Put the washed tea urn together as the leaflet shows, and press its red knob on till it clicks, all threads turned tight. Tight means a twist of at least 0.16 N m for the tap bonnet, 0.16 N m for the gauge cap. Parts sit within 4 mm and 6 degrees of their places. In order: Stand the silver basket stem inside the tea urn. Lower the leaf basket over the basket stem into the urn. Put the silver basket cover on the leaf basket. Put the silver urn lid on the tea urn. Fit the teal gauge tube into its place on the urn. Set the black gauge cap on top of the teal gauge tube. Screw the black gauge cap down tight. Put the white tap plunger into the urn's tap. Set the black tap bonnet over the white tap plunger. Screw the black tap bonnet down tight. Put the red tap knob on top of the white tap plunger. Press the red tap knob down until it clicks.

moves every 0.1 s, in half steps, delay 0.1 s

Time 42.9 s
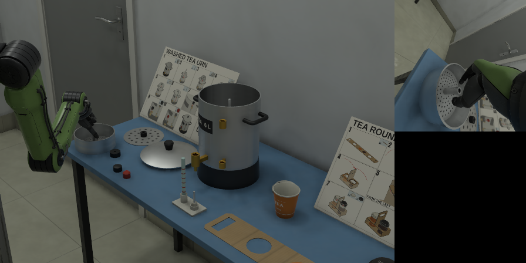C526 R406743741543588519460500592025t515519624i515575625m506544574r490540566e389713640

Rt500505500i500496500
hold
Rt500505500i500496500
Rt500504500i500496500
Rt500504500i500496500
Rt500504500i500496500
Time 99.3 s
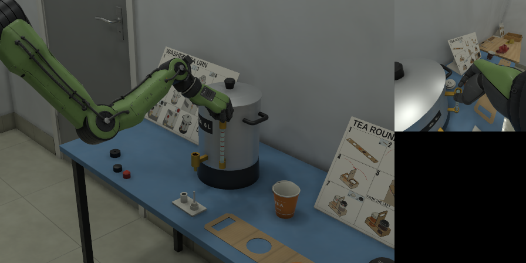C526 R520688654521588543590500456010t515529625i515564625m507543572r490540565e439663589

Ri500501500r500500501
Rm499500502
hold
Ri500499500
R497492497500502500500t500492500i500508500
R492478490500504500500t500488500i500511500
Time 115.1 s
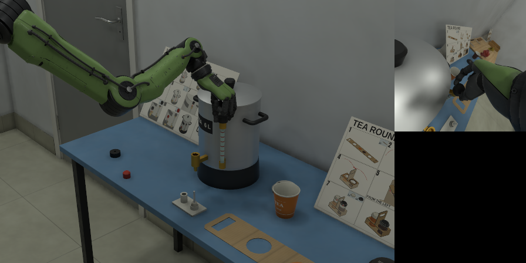C526 R521689655501600501587500450005t501534625i528562625m507545568r490542561e451652609

Rt512508497i493492496
Rt512509497i493491496
Rt513510496i494491496
Rt512512496i494490496
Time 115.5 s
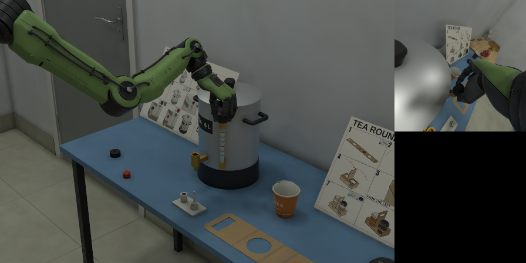C526 R521689655501600501587500450011t507530624i521566625m507545569r490541561e451652609

R498498501m500500501
Rt504500500i496501500r500500501
Rt502498500i498503500
Rt501495500i499505500
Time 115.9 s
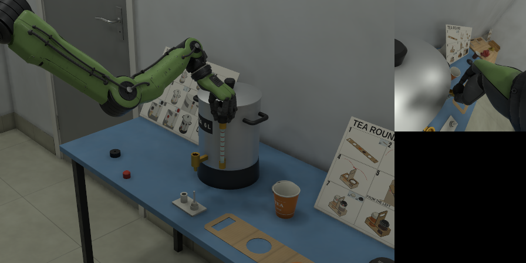C526 R521689655501600501587500450016t513527625i515569625m507545569r490541562e451652609

Rt499497500i502503500
Rt492499500i508501500
Rt486504500i513496500
Rt484508500i515492500
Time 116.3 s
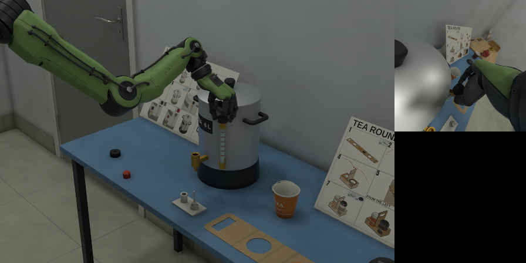C526 R521688655501600501587500450016t504526625i525570625m507545569r490541562e451652609

Rt490509500i510491500
Rt499510499i502491499
Rt508513499i495488498
Rt510513499i492488497
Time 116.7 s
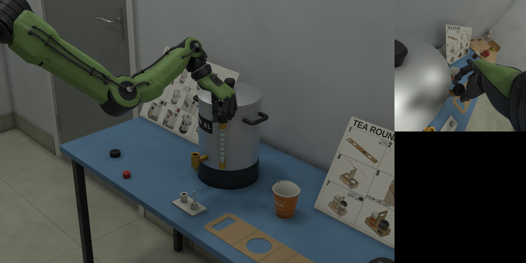C526 R521689655501600501587500450002t499536624i531560625m507545569r490541562e451652609

Rt511507500i494491498
Ri494492497
Rt512507499i494492497
Rt512508498i493492496
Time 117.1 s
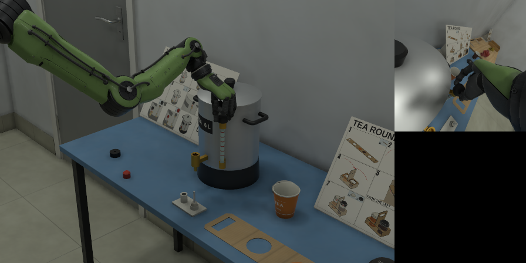C526 R521688655501600501587500450006t502533625i527563626m507545569r490541562e451652609

Rt513508497i493491496
Rt512510497i493491496
Rt512511496i494490496
Rt511512496i495489496
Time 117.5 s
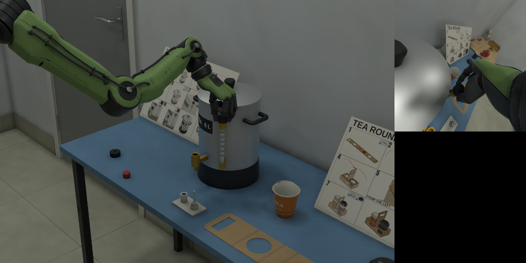C526 R521689654501600501587500450012t509529625i520567625m507545569r490541562e451652609

Ri497488497
Rt502499500i497501500
Rt501496500i499505500
Rt499496500
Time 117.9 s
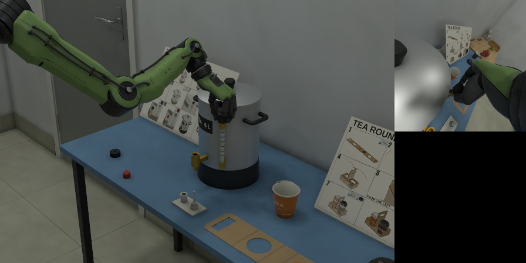C526 R521689654501600501587500450015t514527625i515569625m507545569r490541562e451652609

Rt495498500i505502500
Rt488502500i511498500
Rt484506500i515494500
Rt486508499i513492500
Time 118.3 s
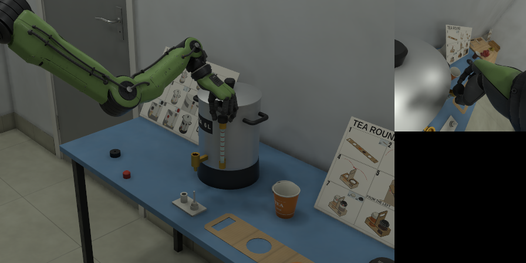C526 R521689655501600501587500450014t500528625i528568625m507545569r490541562e451652609

Rt495509499i505491499
Rt505512499i498489498
Rt510513499i493487497
Rt512508500i494491498
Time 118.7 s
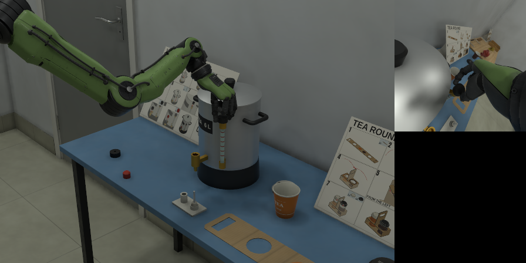C526 R521689655501600501587500450002t499535624i530560625m507545569r490541562e451652609

R500500500
Rt512507499i494492497
Rt512507498i493492496
Rt512508497i492492496
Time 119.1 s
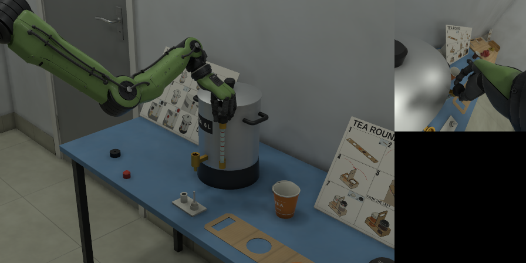C526 R521688655501600501587500450007t502533625i527563625m507545569r490541562e451652609

Rt513509497i493491496
Rt512511497i493490497
Rt511512497
Rt510513496i496489496
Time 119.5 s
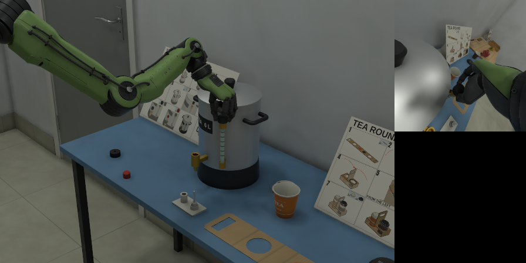C526 R521689654501600501587500450012t512529625i518567625m507545569r490541562e451652609

Rt504500499i497501499
Rt501497499i498503499
Rt500496499i499505500
Rt497497500i503503500
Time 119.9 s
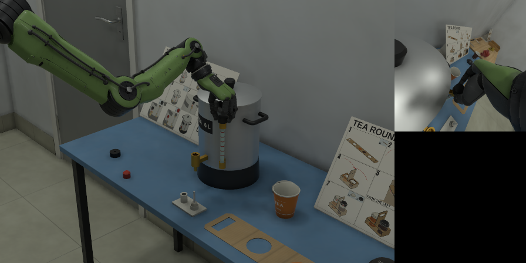C526 R521689655501600501587500450017t514526624i515570625m507545569r490541562e451652609

Rt491500500i509500500
Rt485505500i514495500
Rt484508500i514492500
Rt491509500i508492500
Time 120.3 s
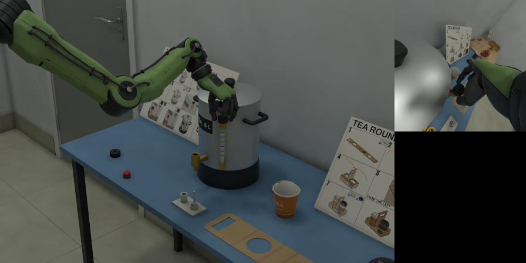C526 R521689655501600501587500450012t497529625i531566625m507545569r490541562e451652609

Rt501511500i500490499
Rt509513499i494488498
Rt511512499i493488497
Rt511507500i494491498
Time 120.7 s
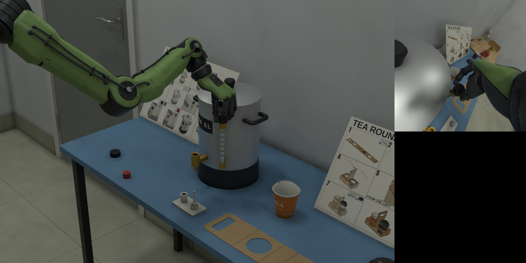C526 R521689655501600501587500450003t499535624i529561625m507545569r490541562e451652609

Rt512507499i495492497
Rt512507499i494492497
Rt513508498i494492496
Rt513509497i493491496
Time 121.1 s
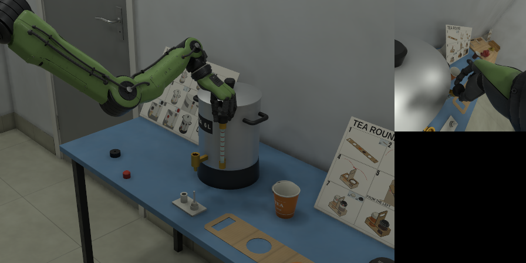C526 R521689655501600501587500450007t502532625i526564626m507545569r490541562e451652609

Rt514510497i493491496
R498500501t513511496i493490496
Rt511512496i495489496
Ri497488497
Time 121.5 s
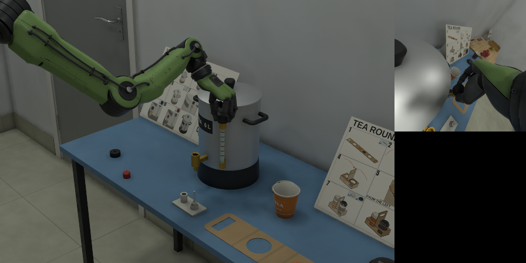C526 R521689654501600501587500450013t513529624i517567625m507545569r490541562e451652609

Rt502498500i498502500
Rt500495500i499505500
Rt498496500i501504500
Rt493498500i506502500
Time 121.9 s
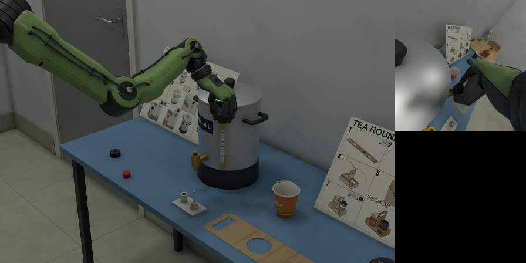C526 R521689655501600501587500450018t514525624i515571625m507545569r490541562e451652609

Rt487503500i512497500
Rt484507500i515493500
R500500500t488509500i511491500
Rt497510499i504491499
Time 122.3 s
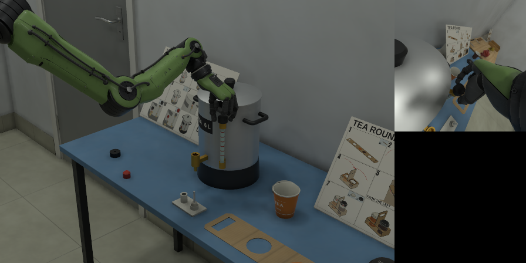C526 R521689655501600501587500450011t497529625i531566625m507545569r490541562e451652609

Rt506512499i496489498
Rt511513499i493488497
Rt512507500i494491498
Ri494491497
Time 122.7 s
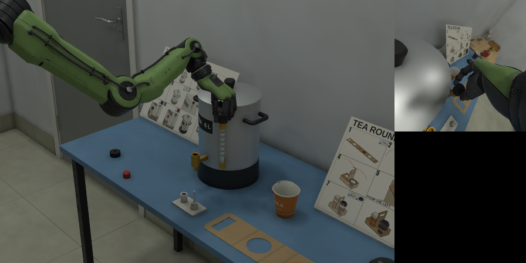C526 R521689655501600501587500450003t499535624i529561625m507545569r490541562e451652609

Rt512507499i494491497
Rt512507498i494491496
Rt513508497i493491496
Rt513509497i493491496
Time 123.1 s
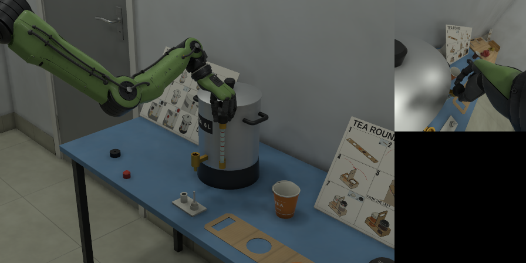C526 R521689654501600501587500450008t503531624i525564625m507545569r490541562e451652609

Rt513511497i493490496
Rt511512496i494489496
Rt510513496
Rt503499500i497501500
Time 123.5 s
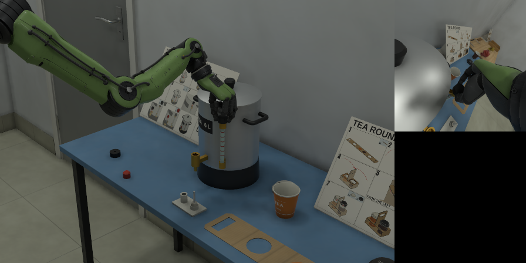C526 R521689654501600501587500450013t513528625i516567625m507545569r490541562e451652609

Rt501496500i499504500
Rt500496500i500505500
Rt496497500i504503500
Rt489501500i510499500
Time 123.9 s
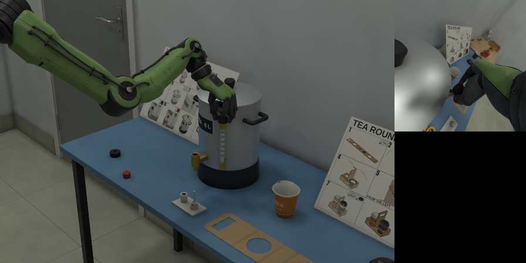C526 R521689655501600501587500450019t512524625i517572625m507545569r490541562e451652609

Rt484506500i514494500
Rt485509499i513492499
Rt494510499i507491499
Rt503511499i499490498
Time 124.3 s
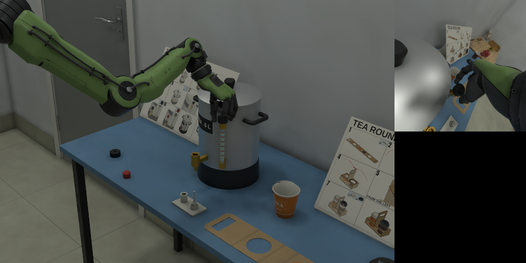C526 R521689655501600501587500450006t497533624i532563624m507545569r490541562e451652609

Rt510513499i494488498
Rt511508500i493490498
Rt511507500i494491498
Rt511507499i494492497
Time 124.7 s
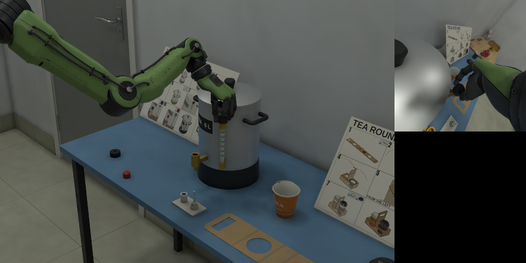C526 R521689655501600501587500450004t500535624i529562625m507545569r490541562e451652609

Rt512507499i494491497
Rt512508498i493491496
Rt513509497i493491496
Rt513510497i493490496
